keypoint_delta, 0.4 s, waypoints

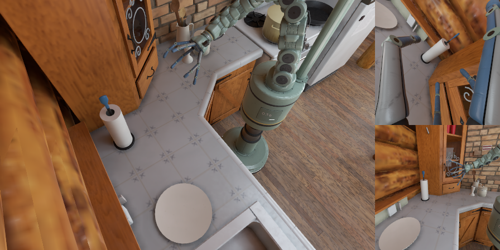R -50 786 813, -71 38 -59, -61 10 79, 138, tips 0 -76 192, 136 -44 167, 44 61 192, -44 61 192, -136 -44 167. Camera 1181, 1 85 53, 100 -1 0

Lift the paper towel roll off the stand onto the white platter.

R379570409494517502496506531t500495499i503499498m504505499r496505499l497499498
